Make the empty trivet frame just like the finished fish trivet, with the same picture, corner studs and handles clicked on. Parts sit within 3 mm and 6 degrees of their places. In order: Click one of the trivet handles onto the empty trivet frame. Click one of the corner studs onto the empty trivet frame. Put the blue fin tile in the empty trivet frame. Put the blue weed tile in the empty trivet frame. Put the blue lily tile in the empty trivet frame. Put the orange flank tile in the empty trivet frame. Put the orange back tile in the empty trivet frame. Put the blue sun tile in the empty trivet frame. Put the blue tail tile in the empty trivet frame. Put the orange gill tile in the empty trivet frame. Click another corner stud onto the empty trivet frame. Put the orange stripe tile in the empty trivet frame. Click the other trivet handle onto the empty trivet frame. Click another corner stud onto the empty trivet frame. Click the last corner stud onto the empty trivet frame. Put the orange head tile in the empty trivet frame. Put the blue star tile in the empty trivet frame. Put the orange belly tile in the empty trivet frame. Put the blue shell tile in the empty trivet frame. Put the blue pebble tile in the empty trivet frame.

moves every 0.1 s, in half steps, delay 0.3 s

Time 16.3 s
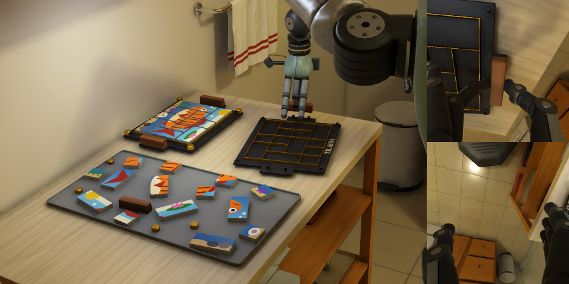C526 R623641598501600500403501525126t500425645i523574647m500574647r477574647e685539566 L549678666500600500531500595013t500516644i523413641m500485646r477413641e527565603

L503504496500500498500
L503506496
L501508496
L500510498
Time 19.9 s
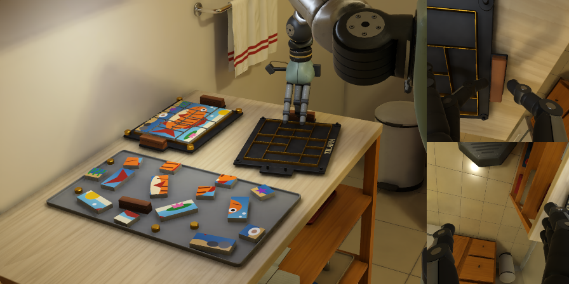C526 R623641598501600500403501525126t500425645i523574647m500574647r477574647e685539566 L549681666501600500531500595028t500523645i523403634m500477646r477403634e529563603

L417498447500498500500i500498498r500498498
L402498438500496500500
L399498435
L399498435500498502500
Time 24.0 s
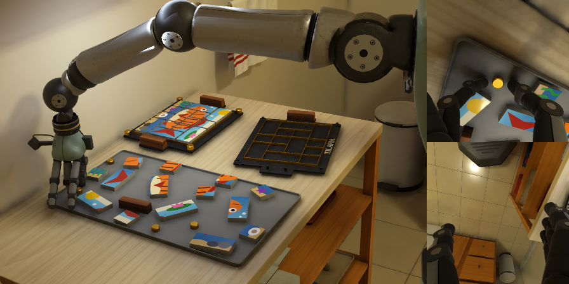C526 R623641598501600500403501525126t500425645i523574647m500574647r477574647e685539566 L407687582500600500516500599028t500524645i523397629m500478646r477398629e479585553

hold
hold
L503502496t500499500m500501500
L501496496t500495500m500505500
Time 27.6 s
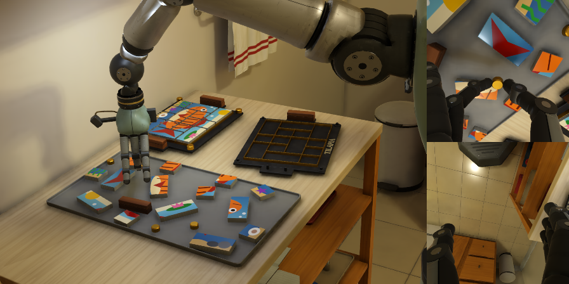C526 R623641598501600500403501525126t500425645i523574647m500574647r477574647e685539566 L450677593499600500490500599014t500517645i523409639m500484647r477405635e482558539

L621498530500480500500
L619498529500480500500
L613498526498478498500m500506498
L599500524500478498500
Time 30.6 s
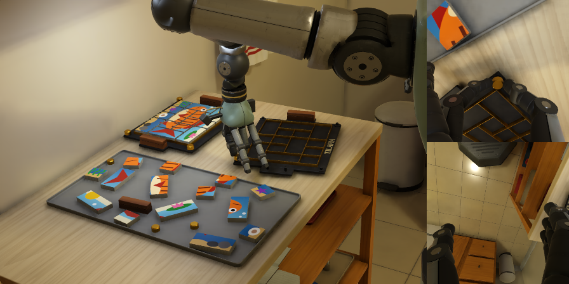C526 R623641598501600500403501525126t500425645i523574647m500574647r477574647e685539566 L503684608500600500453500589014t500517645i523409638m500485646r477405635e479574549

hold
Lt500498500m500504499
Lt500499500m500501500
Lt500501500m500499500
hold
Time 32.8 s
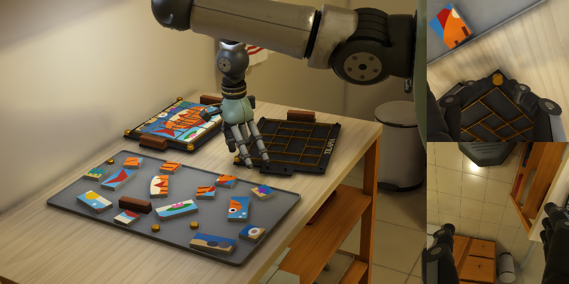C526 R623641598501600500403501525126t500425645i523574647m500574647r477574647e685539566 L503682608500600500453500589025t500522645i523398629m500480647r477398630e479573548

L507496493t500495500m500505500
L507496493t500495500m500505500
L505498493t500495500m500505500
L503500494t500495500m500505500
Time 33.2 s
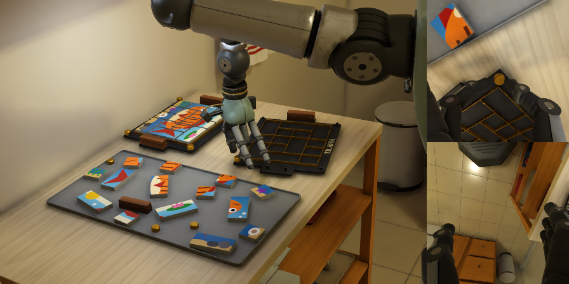C526 R623641598501600500403501525126t500425645i523574647m500574647r477574647e685539566 L504682607500600500454500589019t500520645i523398629m500483647r477398630e479572548

L501504496t500495500m500505500
L500510498t500495500m500505500
L502512498t500495500m500505500
L503516494t500495500m500506500
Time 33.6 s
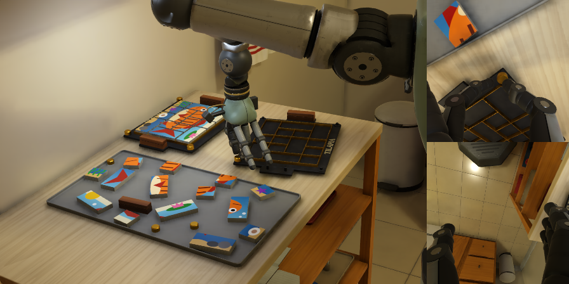C526 R623641598501600500403501525126t500425645i523574647m500574647r477574647e685539566 L504682606500600500453500588008t500514645i523398629m500488647r477398630e479572548

L504520493
L505522493t500496500
L506524491496500497500t500495498m500511495
L506522491t500483491i500503502m500530481r500503502
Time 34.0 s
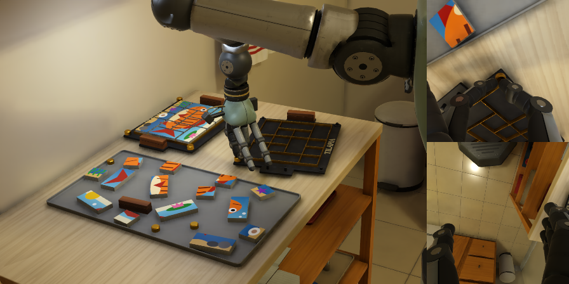C526 R623641597501600500403501525126t500425645i523574647m500574647r477574647e685539566 L504683607499600501453498588000t500510645i523398629m500493647r477398630e479573548

L506514491t500472482i500506505m500544465r500506505
L504502493t500469479i500506505m500546459r500506505
L503492496t500472481i500506505r500506505
L503486496i500506505m500544461r500506505
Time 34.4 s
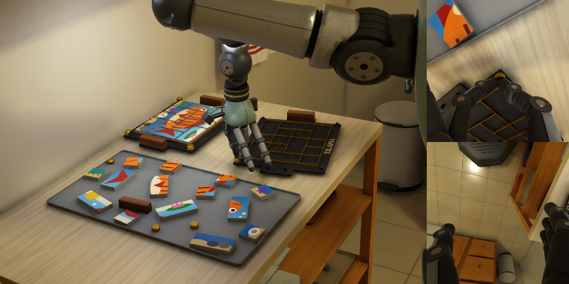C526 R623641597501600500403501525126t500425645i523574647m500574647r477574647e685539566 L504683607499600502453498588000t500509644i523399630m500494647r477399630e479573548

L503486496i500507505r500507505
Li500506504r500507504
Lr500504503
Li500504502r500505503
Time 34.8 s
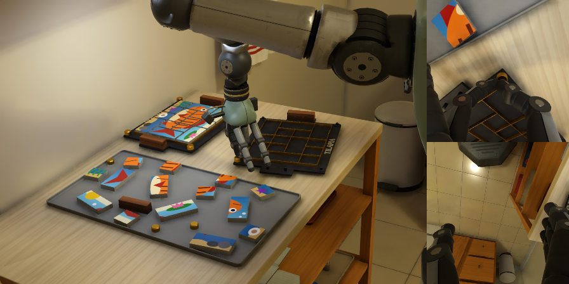C526 R623641598501600500403501525126t500425645i523574647m500574647r477574647e685539566 L504682607500600500453500588000t500505642i523406636m500496646r477406636e479572547

L499496496t500474483i500503502m500544462r500506503
L491482486500496500500t500486491i500498499m500530477r500501500
L477470473500494500500t500513501i500489493m500496497r500490493
L459474457500490500500t500530503m500469501r500487491
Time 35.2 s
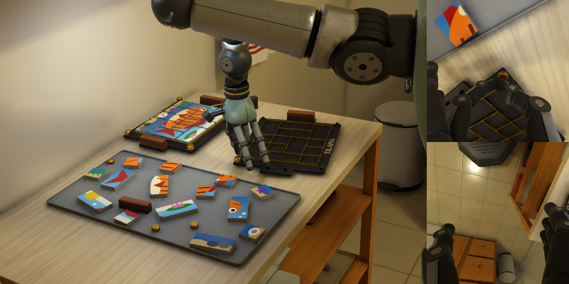C526 R623641598501600500403501525126t500425645i523574647m500574647r477574647e685539566 L504682606500600500453500588000t500505642i523412640m500496646r477412640e479572547

L444484444500488500500t500532503i500492494m500465502r500487491
L428494429500486500500i500493494r500490492
L416498420500484498500t500514500i500494494
L413498416500482498500m500496500e515462444
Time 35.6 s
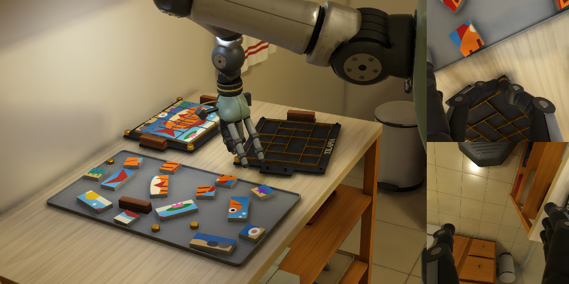C526 R623641598501600500403501525126t500425645i523574647m500574647r477574647e685539566 L499677601500600500449500586007t500515643i523406636m500490645r477408637e480563542

L415498416500484500500e512474449
L413500416500484500500t500501500i500498499r500498498e511480455
L413500416498484500500e509486465
L411500415498484500500m500501499
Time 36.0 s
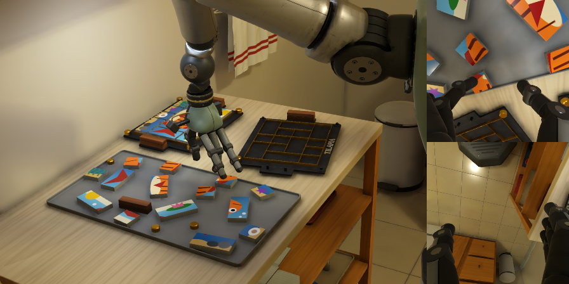C526 R623641598501600500403501525126t500425645i523574647m500574647r477574647e685539566 L481677585501600500440500580059t500539645i523399630m500462647r477401633e484552530

L412498417500484500500t500499500r500495495
L421498423500484500500
L430500429500484500500
L446506444500486500500
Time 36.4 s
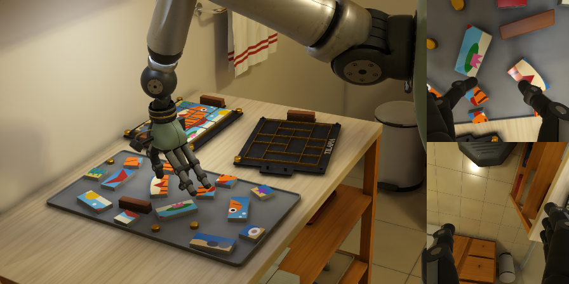C526 R623641598501600500403501525126t500425645i523574647m500574647r477574647e685539566 L459677565501600499429501571060t500540645i523397629m500463647r477403634e486548519

L461514460500490500500
L474516475500494500500
L488512487500496500500
L497506493
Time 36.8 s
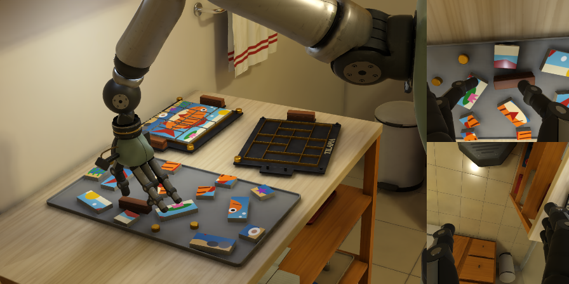C526 R623641598501600500403501525126t500425645i523574647m500574647r477574647e686539566 L444678551501600499422501563059t500539645i523397629m500463646r477402633e486550517

L501500496
hold
hold
L498504498t500498500m500501500
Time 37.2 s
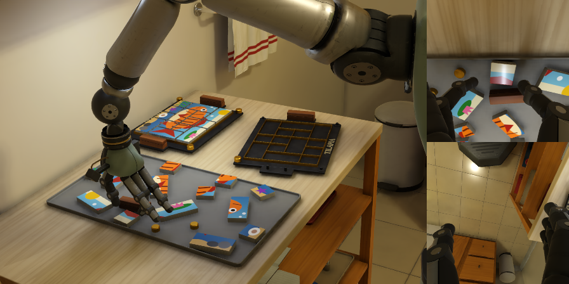C526 R623641598501600500403501525126t500425645i523574647m500574647r477574647e686539566 L441680549502600499420502561059t500539645i523397629m500463646r477402633e485552517

L494510499500502500500t500499500
L494516499t500491499i500502501m500513498r500496497
L496520499500502502500t500499500i500501500m500501500r500495496
L498520500t500497500m500503500
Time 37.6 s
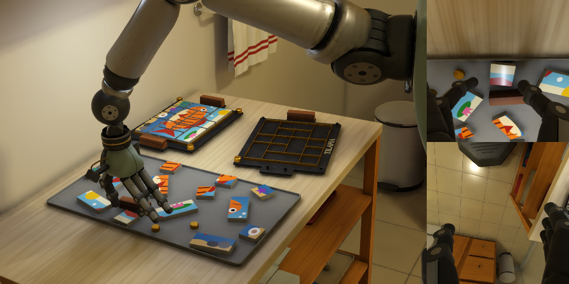C526 R623641598501600500403501525126t500425645i523574647m500574647r477574647e685539566 L441681549502600499421502561058t500538645i523397629m500463646r477402633e484553518

L498516498i500498499m500497501
L500510498
L502504498
L502502498
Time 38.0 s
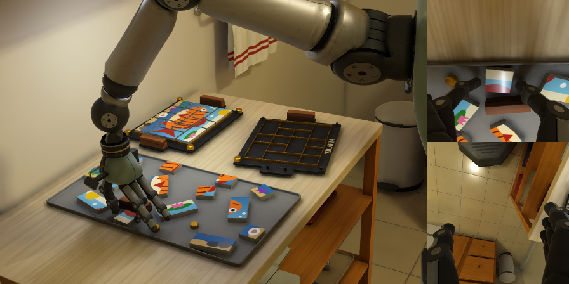C526 R623641598501600500403501525126t500425645i523574647m500574647r477574647e685539566 L440685549501600499421501562050t500535645i523399630m500468646r477399630e483555519

hold
hold
Lt500499500m500501500
Lt500495500m500505500
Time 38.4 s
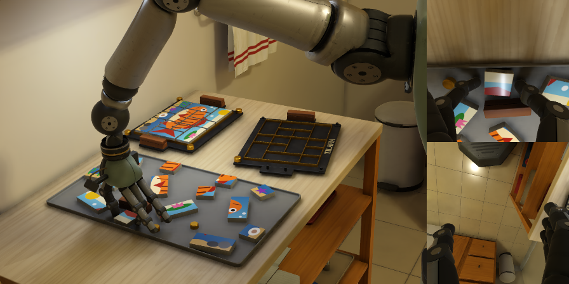C526 R623641598501600500403501525126t500425645i523574647m500574647r477574647e685539566 L440686549500600499421501562050t500534645i523397629m500467646r477399630e482556519

Lt500492500m500508500
Lt500499500m500501500
Lt500495499i500502501m500505499r500501500
Lt500491498i500505504m500510497r500503503
Lt500489498i500506505m500513497r500507505
Li500506505r500507505
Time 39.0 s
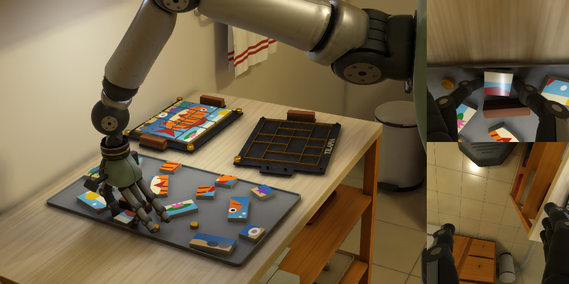C526 R623641598501600500403501525126t500425645i523574647m500574647r477574647e685539566 L439686549500600499421501562044t500533645i523397629m500472646r477399630e482556519

Lt500490498i500506505r500506505
Li500507505m500510498r500507504
Li500507504r500507504
Li500507504r500507504
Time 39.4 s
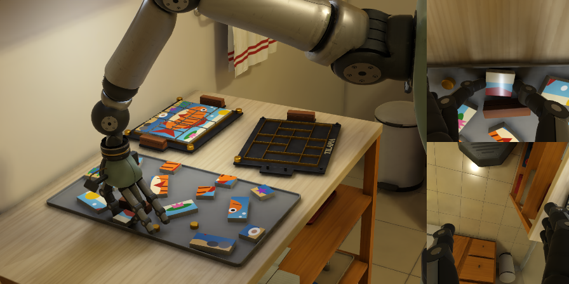C526 R623641598501600500403501525126t500425645i523574647m500574647r477574647e685539566 L439686549500600499421501562037t500530644i523404635m500476645r477406636e482556519

Lt500490498i500507504r500507504
Li500507504r500507504
Li500507504
Li500507503r500504502
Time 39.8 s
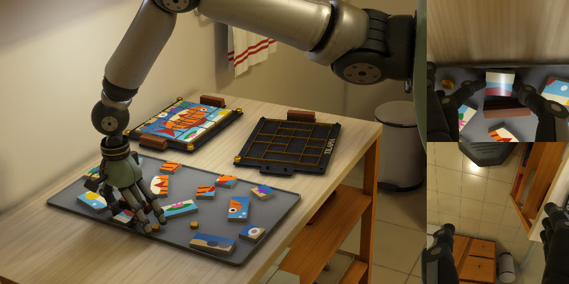C526 R623641598501600500403501525126t500425645i523574647m500574647r477574647e685539566 L439686549500600499421501562037t500530644i523412640m500476646r477414641e482556519

hold
hold
hold
L503484496
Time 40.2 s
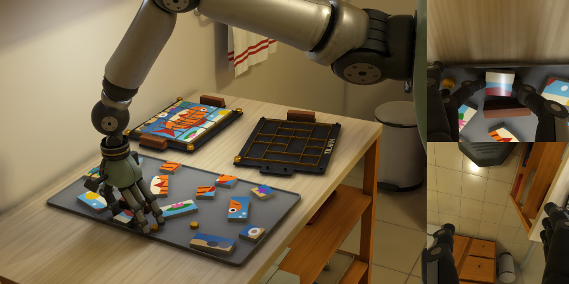C526 R623641598501600500403501525126t500425645i523574647m500574647r477574647e685539566 L439686549500600499421501562036t500530644i523421644m500476646r477420644e482556519

L504468499
L509456504500504500500
L518456512500508500500m500512496r500501500
L533470531500514498500e508484502
